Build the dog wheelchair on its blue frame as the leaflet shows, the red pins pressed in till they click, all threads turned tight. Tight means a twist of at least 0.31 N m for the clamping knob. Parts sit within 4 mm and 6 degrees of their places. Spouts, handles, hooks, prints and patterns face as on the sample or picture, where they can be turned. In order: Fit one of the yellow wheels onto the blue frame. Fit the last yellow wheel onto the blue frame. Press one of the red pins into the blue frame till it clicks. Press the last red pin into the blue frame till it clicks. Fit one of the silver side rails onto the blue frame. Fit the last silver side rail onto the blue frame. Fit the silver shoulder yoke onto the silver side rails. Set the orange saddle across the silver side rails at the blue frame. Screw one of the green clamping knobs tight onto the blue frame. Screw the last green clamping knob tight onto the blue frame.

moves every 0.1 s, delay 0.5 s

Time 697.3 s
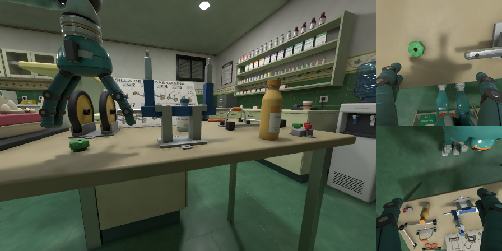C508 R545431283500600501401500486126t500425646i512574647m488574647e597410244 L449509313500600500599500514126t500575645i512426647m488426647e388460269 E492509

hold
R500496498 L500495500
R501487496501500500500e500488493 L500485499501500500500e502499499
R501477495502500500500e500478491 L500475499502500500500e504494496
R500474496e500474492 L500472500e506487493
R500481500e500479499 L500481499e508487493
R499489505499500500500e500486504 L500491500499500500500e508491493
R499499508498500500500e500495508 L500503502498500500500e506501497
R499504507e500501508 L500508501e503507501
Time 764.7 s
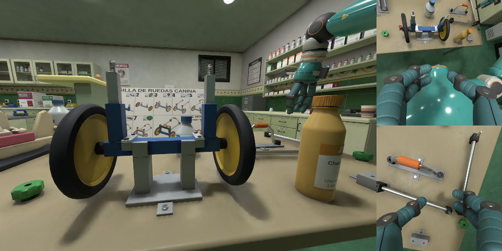C508 R596507361499597523590491543045t500469645i512531647m488531646e612459275 L476438239534587537594467491026t500522645i512479646m488479646e395424241 E492509

R508508500500502500500
R503503500
hold
hold
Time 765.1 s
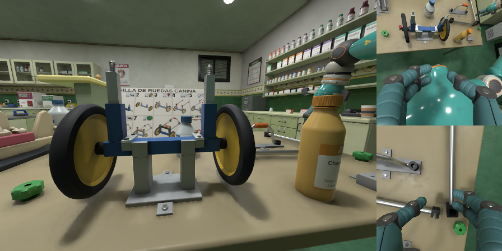C508 R613523361495597524596499527045t500469645i512531647m488531646e617466273 L476438239534587537594467491026t500522645i512479646m488479646e395424241 E492509

R500502501t500501500i500498500m500499500
R502505503501499500500t500504500i500495500m500496500
R503510505i500495500
R504513506501499500500t500504500i500495500m500496500
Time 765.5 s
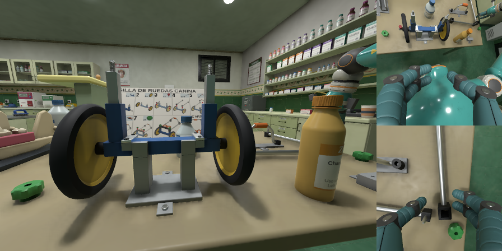C508 R618527361494597524597500523045t500469645i512531647m488531646e617468273 L476438239534587537594467491026t500522645i512479646m488479646e395424241 E492509

R502514505t500504500i500495500m500496500
R501514504t500504500i500495500m500496500
R499515504t500504501i500495500m500496501
R500513504t500504501i500495500m500496501
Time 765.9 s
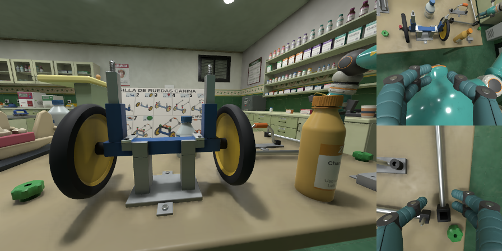C508 R619528362494597524597500524040t500471645i512528647m488529646e617469273 L476438239534587537594467491026t500522645i512479646m488479646e395424241 E492509

R500510502t500504500i500495500m500496500
R500507501t500506500i500495500m500494500
Rt500506500i500495500m500494500
Rt500505500i500495500m500495500
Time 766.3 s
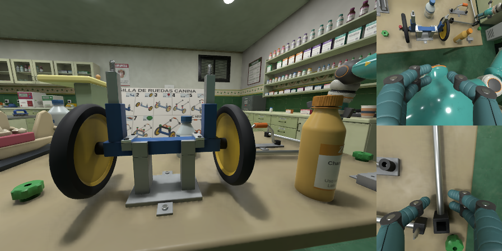C508 R620534364494597525597500524031t500476645i512522647m488524646e615472275 L476438239534587537594467491026t500522645i512479646m488479646e395424241 E492509

Rt500506500i500495500m500494500
Rt500506500i500495500m500494500
R500500500500499500500t500501500i500499500m500494500
Rt500502499i500498499m500499499
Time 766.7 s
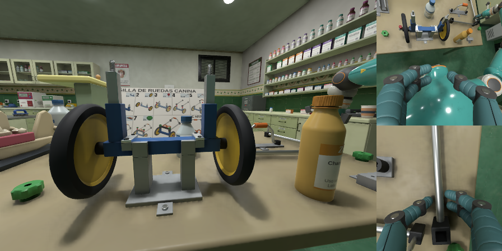C508 R619538365494597525597500524022t500480646i512518647m488520647e614475276 L476438239534587537594467491026t500522645i512479646m488479646e395424241 E492509

Rt500512495i500491496m500492497
Rt500522489i500484493m500486493
Rt500519491i500485494m500487494
Rt500505498i500495499m500496499
